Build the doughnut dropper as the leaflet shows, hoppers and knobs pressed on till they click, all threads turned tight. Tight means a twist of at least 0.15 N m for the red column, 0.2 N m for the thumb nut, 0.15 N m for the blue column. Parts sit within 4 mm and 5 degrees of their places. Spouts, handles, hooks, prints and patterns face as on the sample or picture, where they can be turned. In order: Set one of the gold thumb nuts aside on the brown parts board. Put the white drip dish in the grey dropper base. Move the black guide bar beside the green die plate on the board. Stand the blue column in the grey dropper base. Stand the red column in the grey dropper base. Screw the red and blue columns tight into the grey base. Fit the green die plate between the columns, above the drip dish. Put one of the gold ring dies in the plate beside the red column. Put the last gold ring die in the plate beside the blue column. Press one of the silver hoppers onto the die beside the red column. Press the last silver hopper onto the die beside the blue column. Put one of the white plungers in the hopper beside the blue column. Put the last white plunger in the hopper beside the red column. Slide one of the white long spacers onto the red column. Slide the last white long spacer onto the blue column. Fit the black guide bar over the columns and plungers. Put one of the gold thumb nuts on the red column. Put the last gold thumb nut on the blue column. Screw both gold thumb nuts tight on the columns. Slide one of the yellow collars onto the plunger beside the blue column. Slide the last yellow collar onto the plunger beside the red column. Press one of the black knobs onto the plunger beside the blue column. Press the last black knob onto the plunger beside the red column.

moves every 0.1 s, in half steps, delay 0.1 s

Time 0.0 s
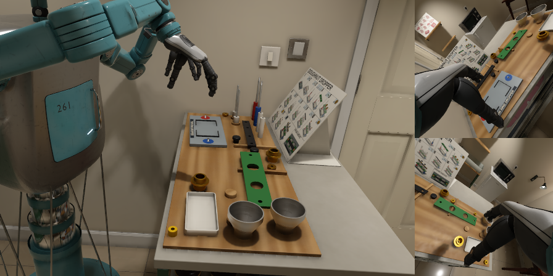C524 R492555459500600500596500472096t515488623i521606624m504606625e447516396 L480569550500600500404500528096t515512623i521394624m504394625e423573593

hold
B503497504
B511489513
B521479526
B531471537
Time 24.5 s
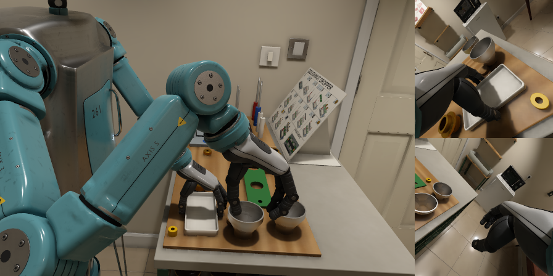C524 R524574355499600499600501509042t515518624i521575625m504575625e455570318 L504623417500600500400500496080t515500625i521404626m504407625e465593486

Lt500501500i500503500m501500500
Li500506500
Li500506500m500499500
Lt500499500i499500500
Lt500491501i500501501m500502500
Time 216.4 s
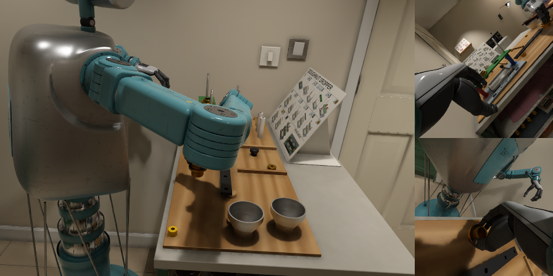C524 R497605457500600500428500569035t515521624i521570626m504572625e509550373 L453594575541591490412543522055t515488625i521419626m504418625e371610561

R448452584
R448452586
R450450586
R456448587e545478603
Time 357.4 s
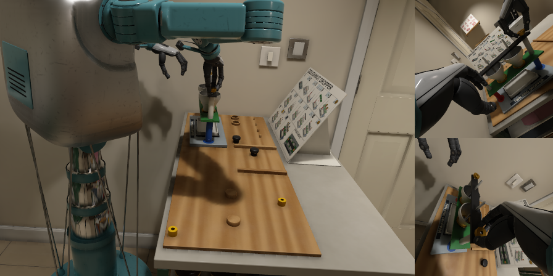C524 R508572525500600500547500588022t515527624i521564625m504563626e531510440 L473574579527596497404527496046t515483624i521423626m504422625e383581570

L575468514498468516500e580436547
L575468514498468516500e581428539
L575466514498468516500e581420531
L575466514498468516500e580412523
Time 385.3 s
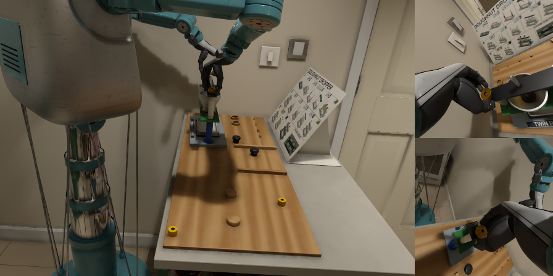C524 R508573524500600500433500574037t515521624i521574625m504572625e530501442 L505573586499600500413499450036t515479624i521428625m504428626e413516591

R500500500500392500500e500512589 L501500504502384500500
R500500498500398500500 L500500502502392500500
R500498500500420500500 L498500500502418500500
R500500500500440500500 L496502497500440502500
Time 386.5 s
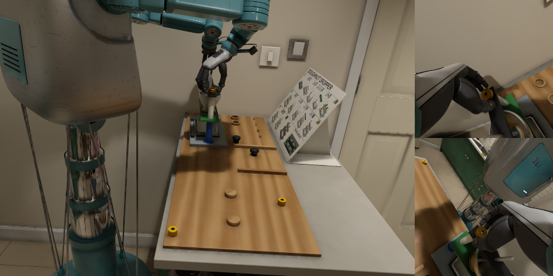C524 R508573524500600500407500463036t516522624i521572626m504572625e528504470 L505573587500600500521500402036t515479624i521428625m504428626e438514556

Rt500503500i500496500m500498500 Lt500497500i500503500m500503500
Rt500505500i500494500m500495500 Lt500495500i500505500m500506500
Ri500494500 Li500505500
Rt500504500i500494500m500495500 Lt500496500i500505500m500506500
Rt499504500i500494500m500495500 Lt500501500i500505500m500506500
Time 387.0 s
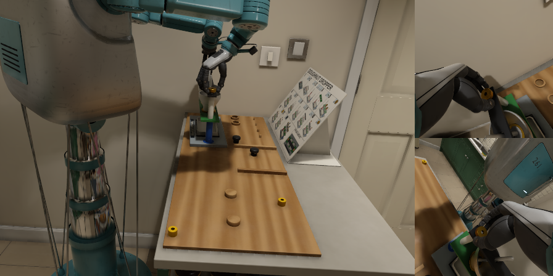C524 R508573524500600500407500463027t516526624i521567626m504568625e528504470 L505573587500600500520500402028t515475624i521433625m504433626e438514556

Rt500499500i500494500m500495500 Li500505500m500506500
Rt500501500i500497499m500499500 Li500501500m500506500
Rt500508498i499495498m500499499 Lt501495499i500502499m500501499
Rt501515496i499492497m500498498 Lt501488498i499505498m500501498
Rt501518495i499489497m500496498 Lt501486497i499507498m500502498
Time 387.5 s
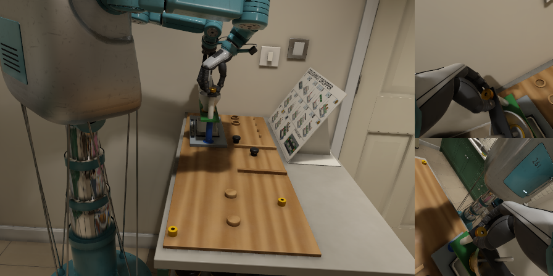C524 R508573524500600500407500463024t515526625i522564626m504565625e528504470 L505573587500600500521500402025t515477624i522436626m504438626e438514556

R500498500500504500500 L500500498500502500500
R498498500500524500500m500495499 L502500500500520500500i500507498m501504499
R498500502500548500500i499489496 L502500500502538502500i500508498
R498500502500560500500 L500500498500546500500t501488497i500509497m501505498e465508576
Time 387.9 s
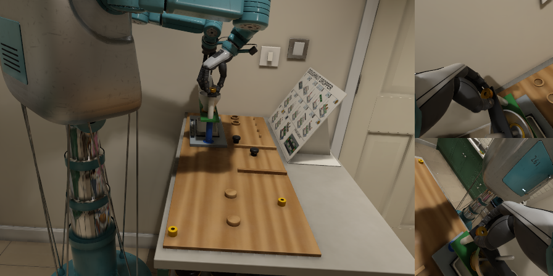C524 R508573524500600500403500475022t515528624i521563626m504565625e529505466 L505573587500600500511500401022t515474624i521436625m504437625e434516564

R500500502502570500500e510490441 L502500498500558500500t501486497i499510497
R500500502502588500500 L502500498498578500500t502485497m500506498
R500500502500602500500 L502500498498592500500t502485496i499510497
R500500502500606500500 L500500498498596500500
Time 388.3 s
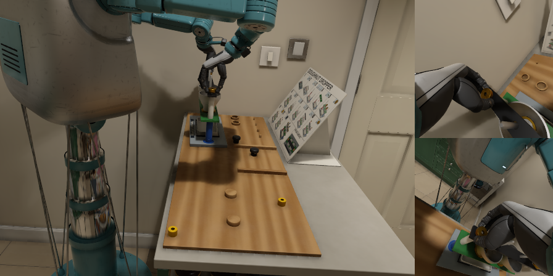C524 R508573524500600500403500523022t515528624i521563625m504565625e531503455 L505573587499600501471500404022t515474624i521436625m504437625e426517577

R502500502500600500500e496478427 L500500498500594500500t501487496i500509497m500505498e446494559
R502500502502588500500 L501500496500590500500t500490498i500508498m500504498
R504500503502578500500 L501500496498586502500
R504500501500570500500 L500500498498584502500
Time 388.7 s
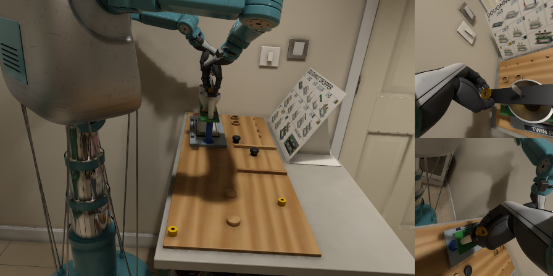C524 R508573524500600500442501582021t515528624i521563625m504565625e530500440 L505573587499600501416500445022t515473624i521436625m504438625e414516590

R502500500500566500500 L500500498498584500500
R502500500500570500500e496520485 L500500498498580500500t501488497i500510497
R502500500500578500500 L500500498500574500500t501486496m501505498
R504500501500590500500e497548504 L500500498500572500500t501485496i499511497
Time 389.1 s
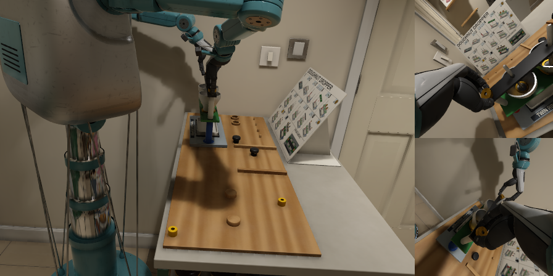C524 R508573525500600499489501599021t515528624i521563625m504565625e529500435 L505573586499600500400499503022t515474624i521436625m504437625e410516593

R506498501500592498500 L500500498500568500500i499510497
R506498501502562498500 L501500496500544500500m500505498
R504498501502526498500
hold
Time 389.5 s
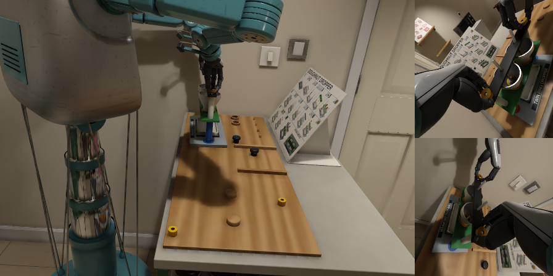C524 R508573525500600500545500589022t515528624i521563625m504565625e529508438 L505573586500600500411500546022t515473624i521436625m504438625e416518588

hold
R502498500498498500500t501512497i499492498 Lt501489497i500508498m500504499
R502498498498496500500t500504499i500497499m500499499 Lt500496499i500503499m500501499
R502498498500490500500t500499500i500501500m500501500 L500498498500492500500t500501500i500499500m500499500
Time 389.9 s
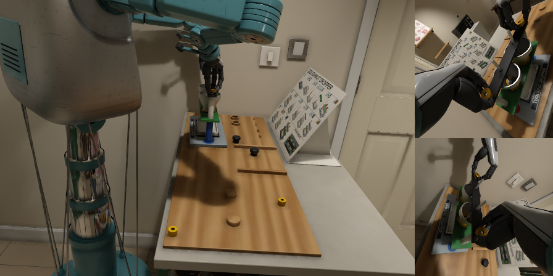C524 R508573525500600500547500588022t516528624i521564625m504565625e529509439 L505573586499600500412500547022t515474624i521437625m504438625e416518588

R502498498500480500500t500499500i500501500m500502500 L500498498502482500500t500501500i500498500m500498500
R500500498498452500500t499498500i500502500m500502500 L500500500502462500500t500501500i500497500m500498500
R500502498498424500500t499498500i500502500m500503500 L500500500500444500500t501501500i500497500m500497500e472484526
R500502498500418502500t499494500i500506500m500506500 L500500500500436498500t501504500i500493500m500493500
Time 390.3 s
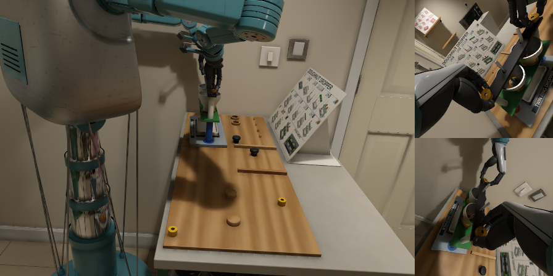C524 R508573525500600499523501597026t516526624i521566626m504567625e529507436 L505573586499600500404499528027t514476624i521434625m504436625e413517590

R500500498500424502500t500495500i500506500m500505500 L500500500500434500500m500493500
R500500500500430500500t500497500i500504500 L500500500500428500500t500502500
R500500502502432500500 L502500500500422500500
R500500500500430500500 L502500500500416498500t500499500
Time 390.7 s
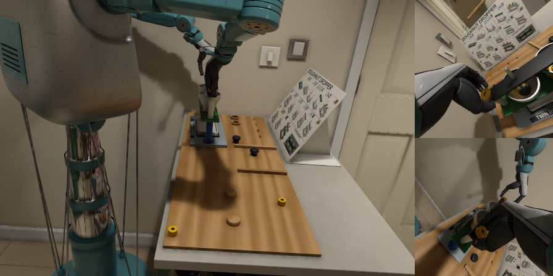C524 R508573524500600500463500593036t515521624i521572626m503572625e529501436 L505573586499600501405499470036t515479624i521428625m504429625e411514593

R500498498500424500500m501500500 L502500502500414498500
R498498498500414502500 L502500502500410498500e546500460
R498500500500404502500 L502500502500406500500
R500500500500396500500 L502498502500404500500
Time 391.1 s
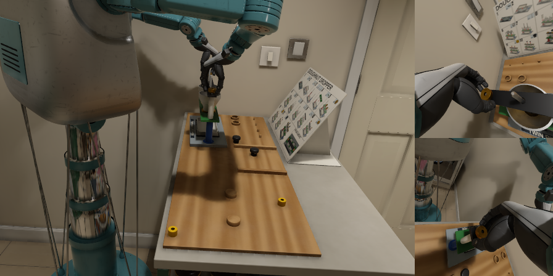C524 R508573524500600500421500561036t515521624i521572626m504572625e530503442 L505573587500600500436500423036t515479624i521428625m504429625e417515588

R500500500500394500500e498510591 L500500500500404500500
R500500500500404500500 L498502500502414500500
R500500500500418500500 L498502500502430502500
R500500498500426500500e489498563 L498502498500440502500
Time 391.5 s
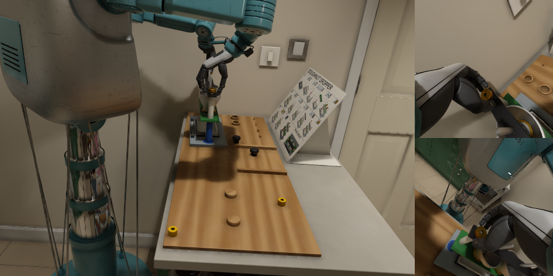C524 R508573524500600501400500493036t515521624i521572626m504572625e530506460 L506573587500600501496501400036t515479624i521428625m504428625e431515571

R502500498500446500500 L496500497500458500500
hold
R500500500498496498500
hold
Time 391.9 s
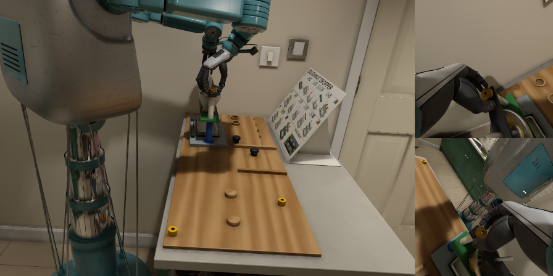C524 R508573524499600500407499463036t515521624i521572626m504572625e528506469 L505573587500600500521500402036t515479624i521428625m504428625e438513555

L500500500500500500500
L500500500
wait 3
Rt500501500i500498500m500499500 Lt500499500i500501500
Rt500505500i500494500m500495500 Lt500495500i500505500m501505500
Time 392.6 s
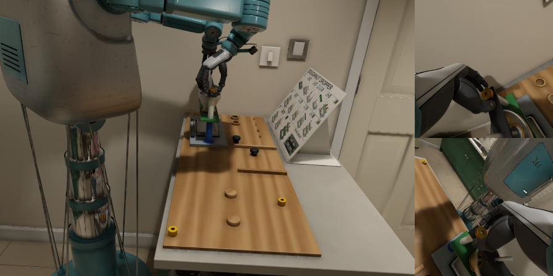C524 R508573524500600500407500463036t515521624i521572626m504572625e528506470 L505573587500600500521500402036t515479624i521428625m504428625e438513555

Ri500494500
Rt500505500i500494500m500495500 Lt500495500i500505500
Rt500504500i500493500m500495500 Lt500496500i500505500m500505500
Rt500504500i500494500m500495500 Lt500501500i500505500m500505500
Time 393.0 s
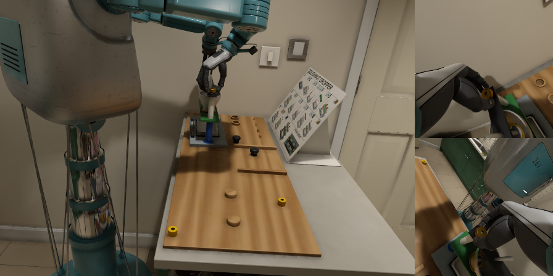C524 R508573524500600500407500463026t515526624i521565626m504567625e528506470 L505573587500600500521500402026t515474624i521433625m504433625e438513555

Rt500499500i500498500m500495500 Lt500501500i500501500m500505500
Rt500504499i499496498m500499499 Lt500499500i500502500m499500500
Rt500510497i499492497m500498498 Lt500491498i499505498m500501499
Rt501517496i499489497m500497498 Lt501486497i499509497m500503498
Rt501517495i499488496m500495498 Lt501488497
R500500502500518500500t501516496 L502500500500514500500
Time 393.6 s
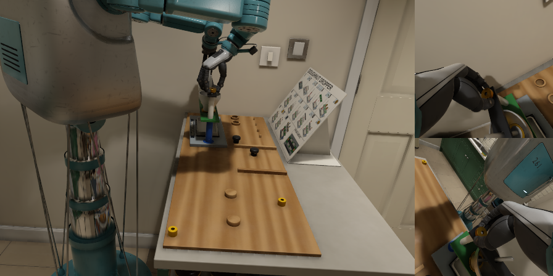C524 R508573524500600500407500463021t515527624i521563626m504565625e528506470 L505573587500600500521500402022t515473624i521435625m504437625e438513555

R498502502502546500500 L504500501500536500500t501489497e469506579
R498502502502566500500 L504500503500550500500i500509498
R500502502500580500500e510494429 L502500500498568500500t502487497i500510498m500504499
R500502502500596500500 L502500500498586500500t502485496i500511497
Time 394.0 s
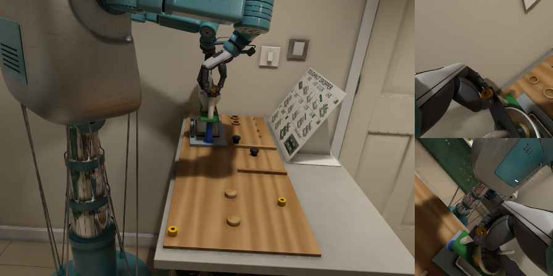C524 R508573524500600500400500491021t515527624i521562625m504564625e529507462 L505573587499600501499501400022t515473624i521435625m504437625e433514567

R500502502500604500500 L502500500498598500500t503484496e433496590
R502502502502608500500e498482411 L502500498500600500500
R502502502502600500500 L502500498498598500500t502484496
R504502503502586500500 L502500498498592500500
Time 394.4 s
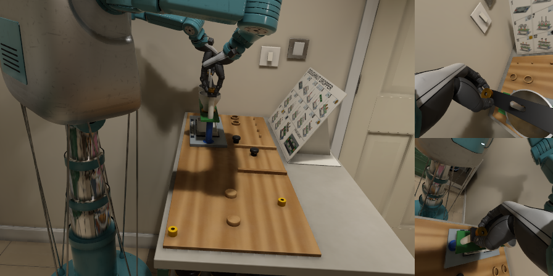C524 R508573524501600500421501561021t515527624i521562625m504564625e530504444 L505573587499600501436500423021t515473624i522436625m504437625e419514586

R504502503500576500500 L500502498498588500500e463492533
R504502501500570502500 L500500498498584500500
R502502500502568502500 L502500498500580500500
R502502500500570500500e494526483 L502500498500576500500
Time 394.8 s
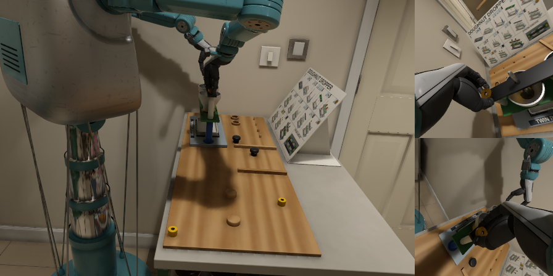C524 R508573525500600500473500596021t515527624i521562625m504564625e529501435 L505573587499600500401499485021t515472624i522436625m504437625e411513594

R502502500500578500500 L500500500500572500500
R504502501500592500500e499544510 L500500500500572500500
R506500501502588500500 L500500498500564500500
R506500501502554498500 L500500498500538500500
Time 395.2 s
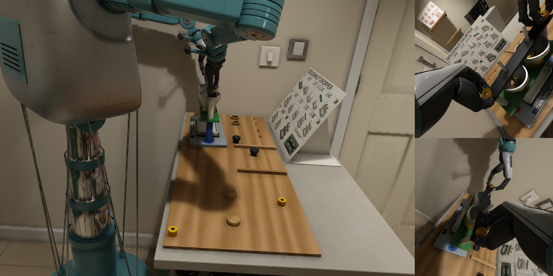C524 R508573525500600500533500595021t514528624i521562625m504565625e528509436 L505573587500600500407500537021t515473624i522436625m504438625e415516590

R504500499500520498500 L500500498500514500500
hold
hold
R500500498500500500500
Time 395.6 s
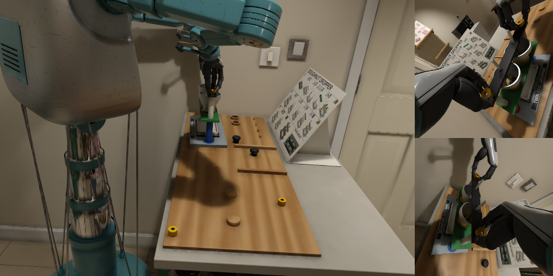C524 R508573525500600501547499588021t515528624i521563625m504564625e529511438 L505573587500600500412500547021t515473624i522436625m504438625e416516588

hold
hold
L500500498
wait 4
Rt501513497i500490498m500496499 Lt501486496i499509497
R502500498498496500500t501506499i500496499m500498500 L500500498500498500500t500494499i500504499m500501500
R504500499498490500500t500499500i500501500m500501500 L500500498500492500500t500501500i500499500m500499500
R502500498500480500500 L500500498500482500500t500501500
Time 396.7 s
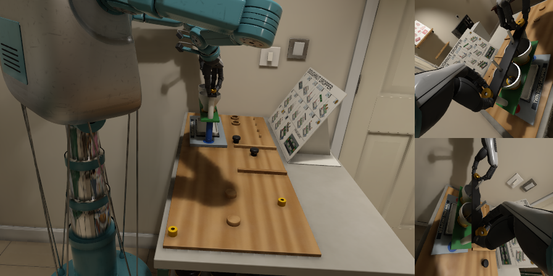C524 R508573525500600500545500589022t516527624i522563626m504565625e529510437 L505573586500600500411500546022t515473624i522436625m504437625e415516589

R500502498500452500500t499498500i499502500m500502500 L502500500500462500500t501501500i500498500m500498500
R500504498498424500500t499498500i500502500m500503500 L502500500500446500500t501501500i500497500m500497500
R500502498498416500500t499496500i500504500m500505500 L500500498500438500500t501504500i500495500m500495500
R500500498500422502500t499494500i500508499m500505500 L500500498500434500500t501505500i500494500m500493500
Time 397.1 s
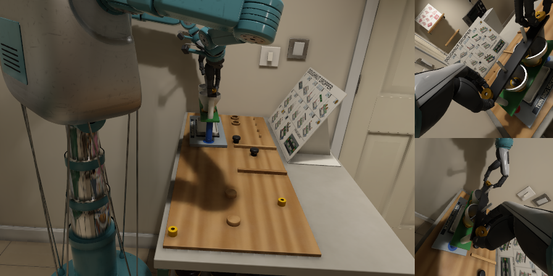C524 R508573525501600500515500599027t516525625i521566626m504567625e528507434 L505573587500600500403499522027t514476625i522434625m504435625e412515592

R500500498502428502500t500497500i500508499 L502500502500428500500t500504500
R500500500502428500500m500502500 L502500502500422500500t500501500
R500500500500424500500t500501500i500501500 L502500500500414498500t500499500e527494481
R500500500500420500500i500498500 L502500502500408498500
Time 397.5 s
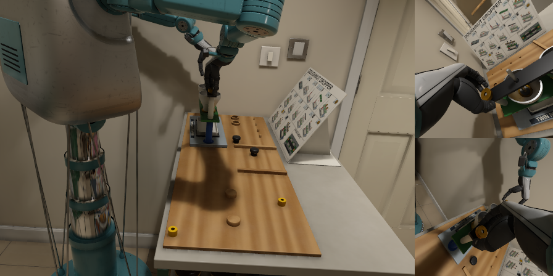C524 R508574524500600500454500589037t515521625i521574625m504572625e529504437 L505573586499600500407499463037t515480625i522428625m504429625e413512592

R498498500500410500500 L502500502500406498500i499500500
R498498500500400500500e506510574 L502500502500404500500
R500500500500396500500 L502500502500402500500e563518426
R502500500500396500500 L500500500500402500500
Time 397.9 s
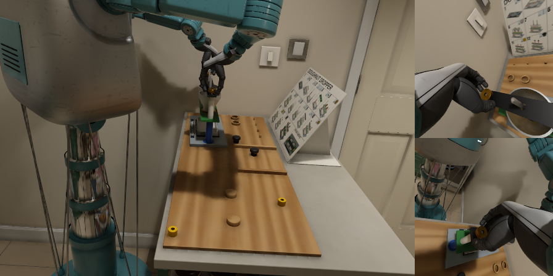C524 R508573524500600500413500549036t515521625i521572625m504572625e530506447 L506573587500600500444500417036t515479625i521428625m504428625e421513584

R500500500500408500500 L498502500500416500500
R500500500500426500500e491498567 L498500500500434500500
R500500498500436498500 L496502499500446502500
R500500498498450498500 L496502497500460502500
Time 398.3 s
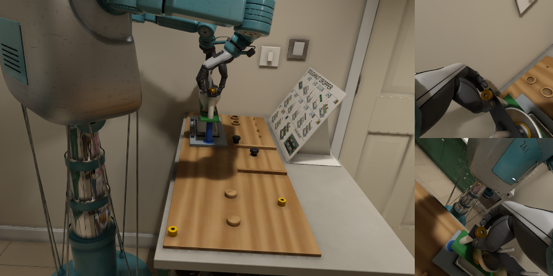C524 R508573524499600501401499484036t515522625i521572625m504572625e529508464 L506573587501600500503500400036t515479625i521428625m504428625e433514566

R500500500498476500500
L498500500502496500500
R500500502
hold
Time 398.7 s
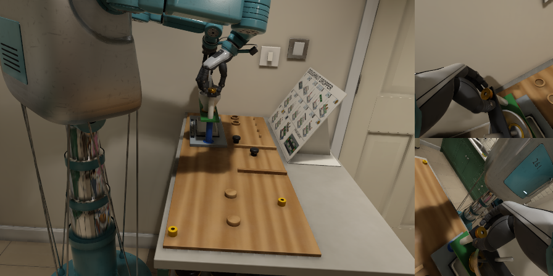C524 R508573524499600500407499462036t515522625i521572625m504572625e528508469 L505573587500600500521500402036t515479625i521428625m504428625e438513555

hold
hold
hold
hold
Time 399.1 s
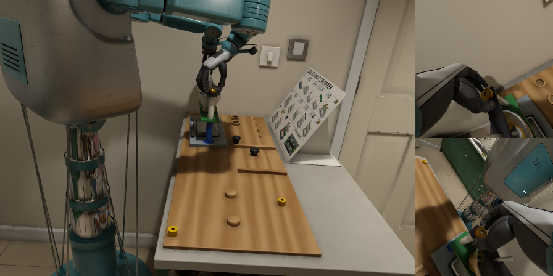C524 R508573524499600500407500463036t515522625i521572625m504572625e528508469 L505573587500600501520501402036t515479625i521428625m504428625e438513555

hold
L502500500
hold
hold
hold
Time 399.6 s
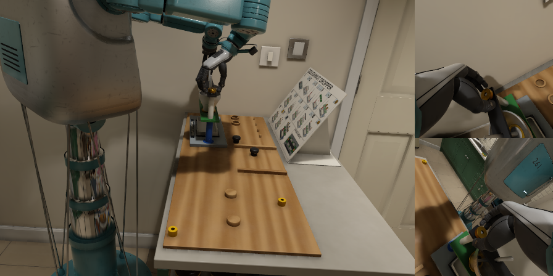C524 R508573524499600500407500463036t515522625i521572625m504572625e528508469 L505573587500600500520501402036t515479625i521428625m504428625e439513554

Rt500506500i500496500m500495500 Lt500494500i500505500m500505500
hold
Ri500496500m500495500 Li500505500
Rt500500499i500496500m500495500 Lt500499500i500506500m500505500
Rt500499500i500496500m500495500 Li500505500m500505500
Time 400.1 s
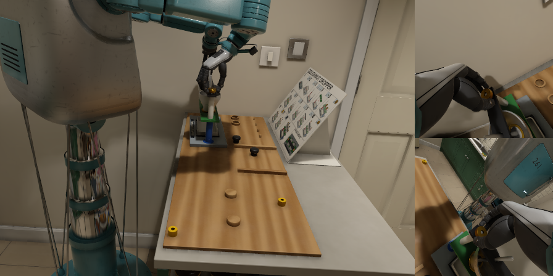C524 R508573524499600500407500463027t515526625i521568625m504567625e528508469 L505573587500600500520501402027t515474625i521433625m504433625e439513554

Ri500496500m500495500 Li500506500
Ri500496500m500500499 Lt500498500i500502500m501500500
Ri500496501m500501500 Lt500492498i500505498m501501499
Rt500504499i500499500m500498499 Lt501485496i500508497m501503498
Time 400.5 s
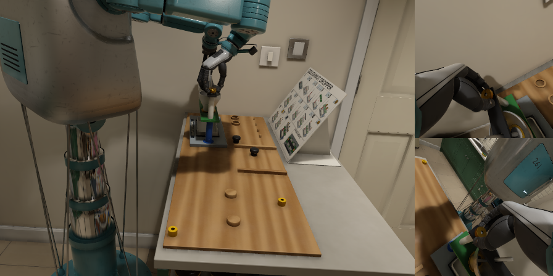C524 R508573524499600500407499463025t515524625i521564625m504564625e528508469 L505573587500600501520501402025t515475625i521436626m504436626e439513554

Rt501510498i500496498m500495499 Lt501482495i500511496m500505498
Rt501511498
Rt501511498i500494498
R500500500500516500500m500495498 L502500500500512500500i499511497
R500500500500546500500 L502500500498534500500t502484496
